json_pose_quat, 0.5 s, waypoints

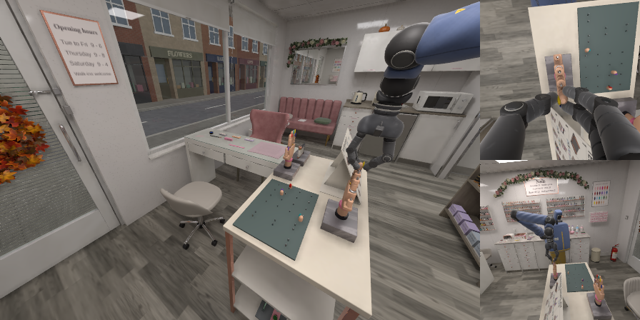R 760 -216 1130, 1 1 -100, 40 92 2, 6, tips 0 -15 177, 15 14 179, -15 13 178. Camera 142 27 1413, 83 30 -47, 34 -94 0
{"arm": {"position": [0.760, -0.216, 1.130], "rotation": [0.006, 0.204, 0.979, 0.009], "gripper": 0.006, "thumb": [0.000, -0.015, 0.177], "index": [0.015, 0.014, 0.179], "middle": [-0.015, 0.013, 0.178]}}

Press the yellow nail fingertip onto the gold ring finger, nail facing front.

{"arm": {"position": [0.760, -0.216, 1.121], "rotation": [0.006, 0.203, 0.979, 0.018], "gripper": 0.000, "thumb": [0.000, 0.009, 0.165], "index": [0.015, -0.006, 0.170], "middle": [-0.015, -0.005, 0.170]}}
